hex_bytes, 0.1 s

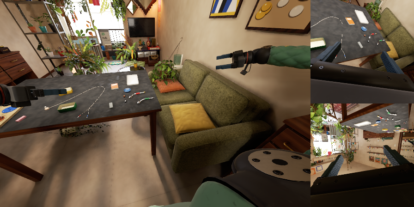R 395 204 666, -85 30 42, -37 21 -90, 110. L -428 234 371, 33 44 83, 94 -19 -28, 110. Camera 480, 0 63 78, 100 0 0

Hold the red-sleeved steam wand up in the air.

8007FA7FD7FE8008000008008068087FF7FF800000
